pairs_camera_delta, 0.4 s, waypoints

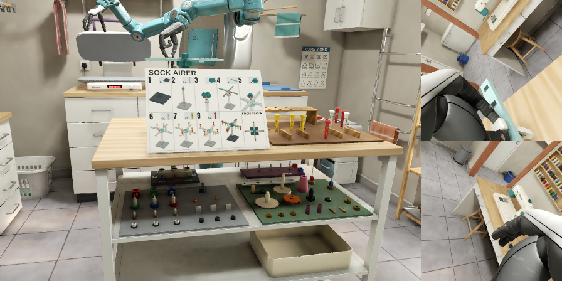R -655 -633 1824, -2 96 27, -59 21 -78, 96, tips 15 -12 123, 21 106 124, 4 106 125. L -182 -376 1398, 6 100 6, 90 -8 42, 5, tips 16 -32 124, 16 -61 125, 7 -45 63. Base. Camera 1208, 2 -96 -27

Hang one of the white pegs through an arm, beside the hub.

R: position x=+0 y=+0 z=+0 | L: position x=+0 y=-1 z=+0 rotation rx=-0.1 ry=+1.9 rz=+0.6 grip=+2 thumb thumb_x=+0 thumb_y=+1 thumb_z=+0 index index_x=+0 index_y=-1 index_z=+0 middle middle_x=+0 middle_y=+1 middle_z=+1
